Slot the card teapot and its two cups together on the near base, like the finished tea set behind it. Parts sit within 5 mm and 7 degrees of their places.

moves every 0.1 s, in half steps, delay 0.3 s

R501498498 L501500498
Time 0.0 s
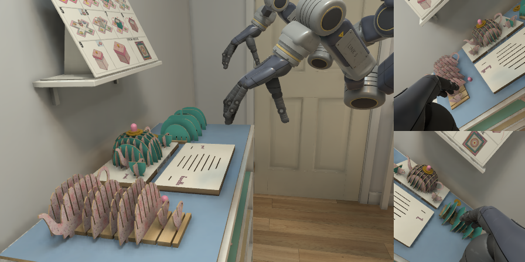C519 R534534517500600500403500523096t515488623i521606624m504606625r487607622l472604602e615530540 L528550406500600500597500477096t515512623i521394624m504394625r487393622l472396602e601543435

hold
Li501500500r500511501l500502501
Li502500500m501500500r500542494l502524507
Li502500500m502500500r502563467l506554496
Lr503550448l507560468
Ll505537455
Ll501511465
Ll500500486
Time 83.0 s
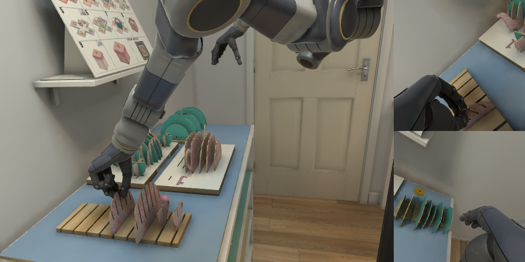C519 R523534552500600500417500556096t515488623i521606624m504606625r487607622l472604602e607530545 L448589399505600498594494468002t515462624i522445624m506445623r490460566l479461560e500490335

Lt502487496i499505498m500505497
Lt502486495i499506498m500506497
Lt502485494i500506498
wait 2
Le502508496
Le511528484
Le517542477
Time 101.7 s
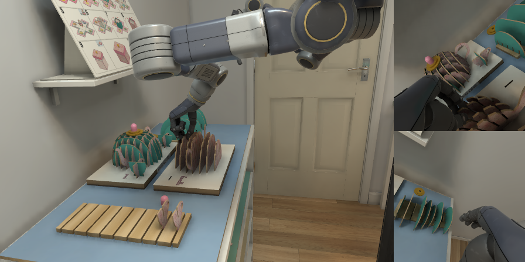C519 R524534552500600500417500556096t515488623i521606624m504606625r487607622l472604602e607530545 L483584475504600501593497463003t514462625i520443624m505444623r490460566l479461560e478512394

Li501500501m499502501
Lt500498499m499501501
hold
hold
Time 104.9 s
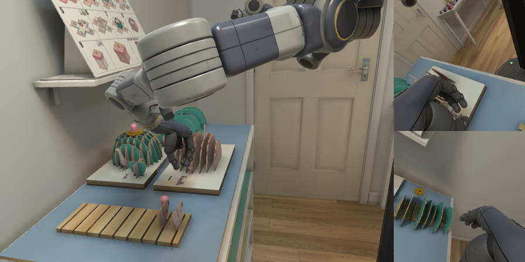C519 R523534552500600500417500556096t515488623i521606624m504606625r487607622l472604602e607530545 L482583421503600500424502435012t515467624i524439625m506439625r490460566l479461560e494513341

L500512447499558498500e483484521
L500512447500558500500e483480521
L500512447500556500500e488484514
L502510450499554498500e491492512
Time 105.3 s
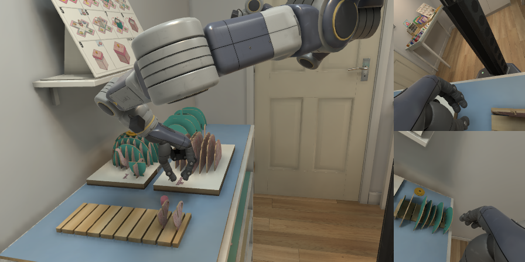C519 R523534552500600500417500556096t515488623i521606624m504606625r487607622l472604602e607530545 L482586409503600500404503474012t515467624i524439625m506439625r490460566l479461560e492513345

L503508458499546498500e495492506
L501506469499534498500e495490506
L501504482500522500500
L501500492
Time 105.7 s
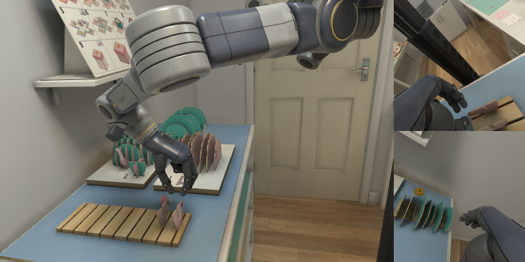C519 R523534552500600500417500556096t515488623i521606624m504606625r487607622l472604602e607530545 L482589397504600498401504516012t515467624i524439625m506439625r490460566l479461560e489509347

hold
hold
hold
hold
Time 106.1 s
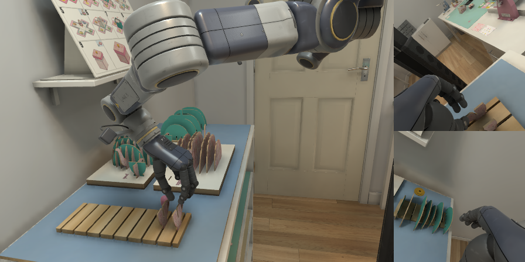C519 R523534552500600500417500556096t515488623i521606624m504606625r487607622l472604602e607530545 L481590393504600498406505533012t515467624i524439625m506439625r490460566l479461560e489508348

hold
L503500500
hold
L503500500
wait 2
L503512498502500499500
L503524498
L503524498502498499500
L504522499
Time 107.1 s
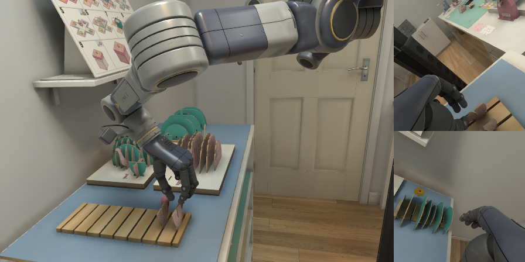C519 R523534552500600500417500556096t515488623i521606624m504606625r487607622l472604602e607530545 L481590393504600498406504533012t515467624i524439625m506439625r490460566l479461560e489508348

L503522498
L502518499
L503510500
hold
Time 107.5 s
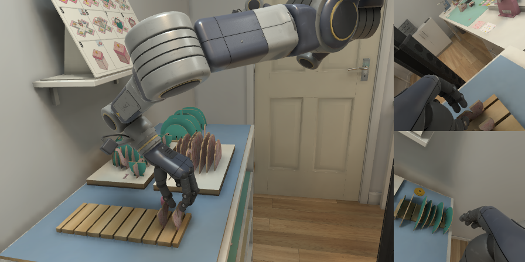C519 R523534552500600500417500556096t515488623i521606624m504606625r487607622l472604602e607530545 L482595393505600499406505532012t515467624i524439625m506439625r490460566l479461560e489512348

hold
L502498499
hold
hold
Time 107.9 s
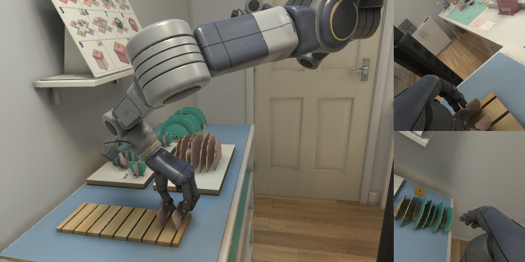C519 R523534552500600500417500556096t515488623i521606624m504606625r487607622l472604602e607530545 L482598393505600499406505532012t515467624i524439625m506439625r490460566l479461560e489513348

Lt501493499i498506498m499506497
hold
Lt501493499m499506497
Lt501493499i499504499m499505498
Lt500493499i499504499m499505498
Lt500492498
Lt500490497i499505498m500505497
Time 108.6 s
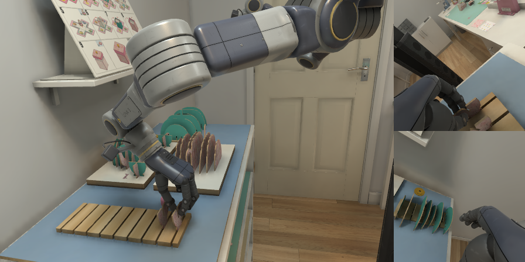C519 R523534552500600500417500556096t515488623i521606624m504606625r487607622l472604602e607530545 L482598393505600499406505532001t516461624i522444624m505445623r490460566l479461560e489513348

Lt501487495m500506497
Lt501486495i499506498
Lt501485494
hold
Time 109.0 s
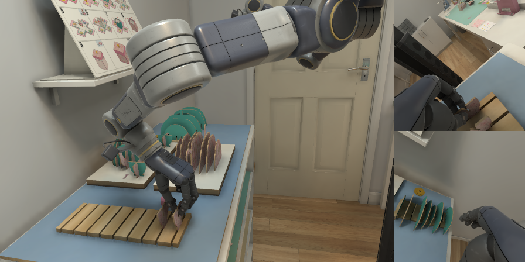C519 R523534552500600500417500556096t515488623i521606624m504606625r487607622l472604602e607530545 L482598393505600499406505532000t516460624i521445624m504447622r490460566l479461560e489513348

hold
L502484499
L502468499e499476496
L502448499e498466497
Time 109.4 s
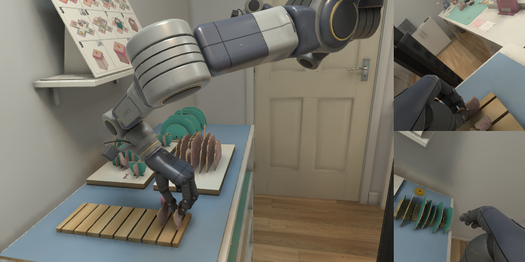C519 R523534552500600500417500556096t515488623i521606624m504606625r487607622l472604602e607530545 L482598393505600499406505532000t515458624i521444624m503447622r490460566l479461560e489513348

L502434499e503462490
L503426500e504458489
L503426500
L502438499
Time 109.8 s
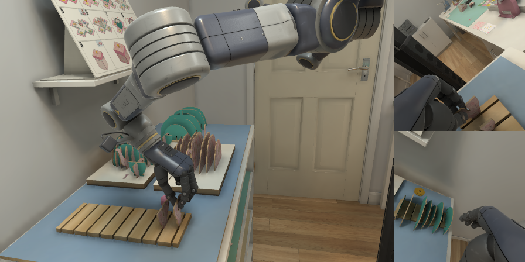C519 R523534552500600500417500556096t515488623i521606624m504606625r487607622l472604602e607530545 L482591393505600499406505532000t515458624i521444624m503447622r490460566l479461560e489509347

L502456499
L503478500
hold
hold
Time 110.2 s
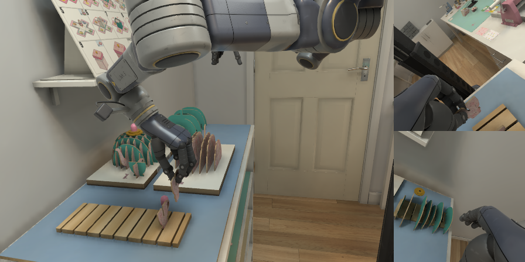C519 R523534552500600500417500556096t515488623i521606624m504606625r487607622l472604602e607531545 L482576393505600499406505532000t515458624i521444624m503447622r490460566l479461560e491501345

hold
L502500499e498516501
Le502528496
L502498499e505536494
L502486506500494500500e502524499
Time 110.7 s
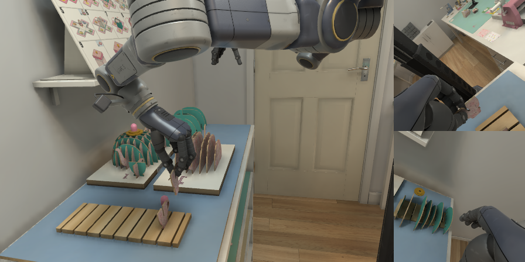C519 R523534552500600500417500556096t515488623i521606624m504606625r487607622l472604602e607530545 L482573393505600499406505532000t515458624i521444624m503447622r490460566l479461560e491499344

L503470518500486500500
L504470538500472500500
L503478556500456500500
L503490566500446500500e493510510
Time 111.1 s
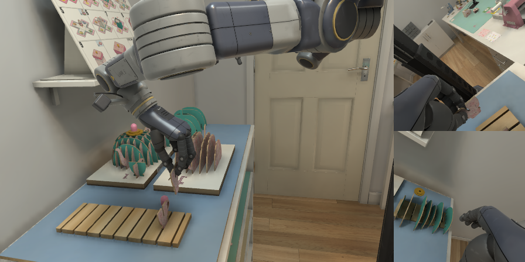C519 R523534552500600500417500556096t515488623i521606624m504606625r487607622l472604602e607530545 L482572393505600499405505531000t515458624i521444624m503447622r490460566l479461560e492505343

L505496569500442500500e493506510
L505498569500442500500
L505498569501442502500
L505498569501442502500e500512503
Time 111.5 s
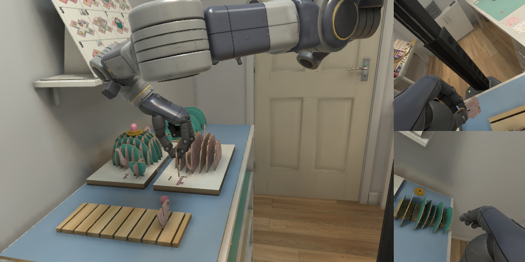C519 R523534552500600500417500556096t515488623i521606624m504606625r487607622l472604602e607530545 L482567404505600500400505501000t515458624i521444624m503447622r490460566l479461560e491506345

L504498570500442500500e498506504
L505498572500442500500e500504500
L505498569501442502500e502506499
L505498569501442502500e498496501
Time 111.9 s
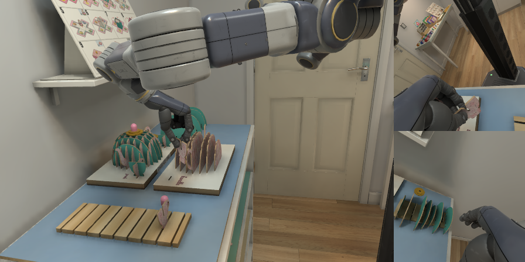C519 R523534552500600500417500556096t515488623i521606624m504606625r487607622l472604602e607530545 L482567420505600502409505458000t515458624i521444624m503447622r490460566l479461560e491508345

L505498569500442500500e493488508
L504498570500442500500e490484513
L504498570501442502500e486474521
L505498569501442502500e482460526
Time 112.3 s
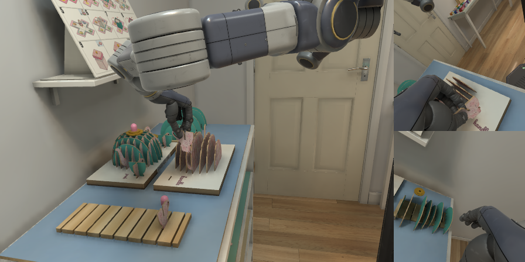C519 R523534552500600500417500556096t515488623i521606624m504606625r487607622l472604602e607530545 L483567436504600503436505423000t515458624i521444624m503447622r490460566l479461560e490508346

L505498569501442502500e477440543
L504498565500446500500e475424560
L504498558500452500500e478430567
L506498554501456502500e482456565
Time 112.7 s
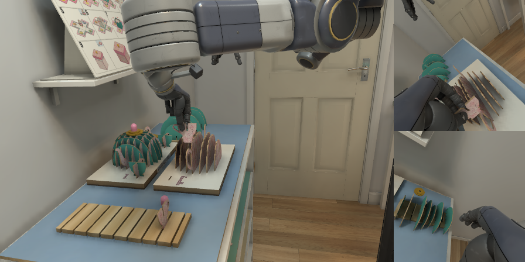C519 R523534552500600500417500556096t515488623i521606624m504606625r487607622l472604602e607530545 L483567451503600504475504403000t515458624i521444624m503447622r490460566l479461560e487502350

L507498552500456500500e481496560
L506496554500454500500e478534550
L501498557502450499500e478552560
L502500564503444500500
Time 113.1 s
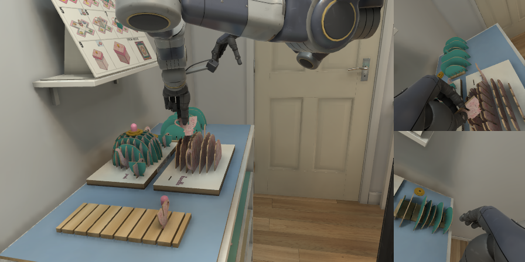C519 R523534552500600500417500556096t515488623i521606624m504606625r487607622l472604602e607530545 L484567465501600504512504401000t515458624i521444624m503447622r490460566l479461560e482489364

L502502569501442502500
L504506570500442500500
L504516570500442500500e501528620
L505528569500440500500e516526626
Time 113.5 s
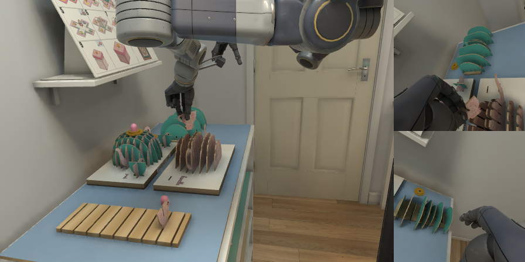C519 R523534552500600500417500556096t515488623i521606624m504606625r487607622l472604602e607530545 L484566478501600505547504412000t515458624i521444624m503447622r490460566l479461560e478497378

L505546562502446499500
L504568548502458499500
L502574529500474500500
L501564512501488502500e517536532
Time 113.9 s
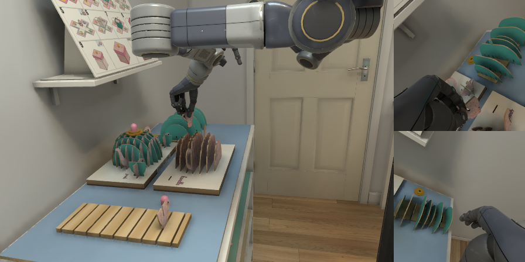C519 R524534552500600500417500556096t515488623i521606624m504606625r487607622l472604602e607530545 L485570494499600504580503441000t515458624i521444624m503447622r490460566l479461560e478503403

L500552500501496502500e511522517
L502546496
L500530497
L500512497
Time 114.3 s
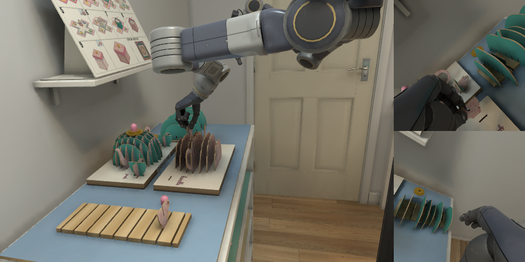C519 R524534552500600500417500556096t515488623i521606624m504606625r487607622l472604602e607530545 L485585502499600504591503460000t515458624i521444624m503447622r490460566l479461560e484513417

hold
hold
hold
hold
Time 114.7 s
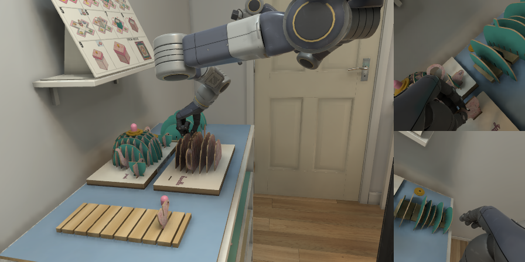C519 R524534552500600500417500556096t515488623i521606624m504606625r487607622l472604602e607530545 L485592502498600504592503460000t515458624i521444624m503447622r490460566l479461560e485517418

hold
L499498496
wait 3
L502500496
L502504496
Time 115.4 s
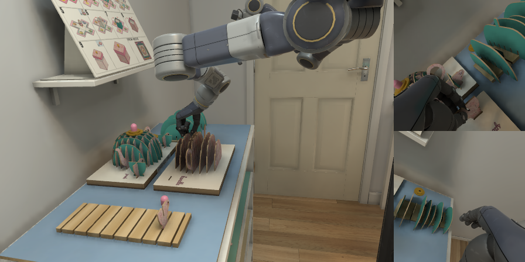C519 R524534552500600500417500556096t515488623i521606624m504606625r487607622l472604602e607530545 L485592502498600504591503460000t515458624i521444624m503447622r490460566l479461560e484517418

L502508496
L502508496
hold
L500500497
hold
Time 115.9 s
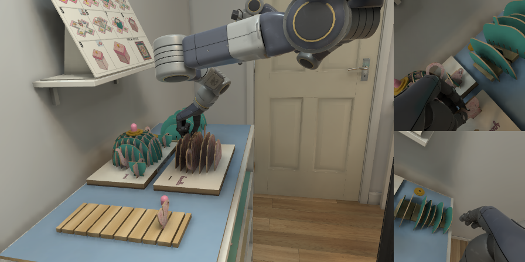C519 R524534552500600500417500556096t515488623i521606624m504606625r487607622l472604602e607530545 L485593501498600504592503460000t515458624i521444624m503447622r490460566l479461560e485517418

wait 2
L502500499
L502508499
L500516497
hold
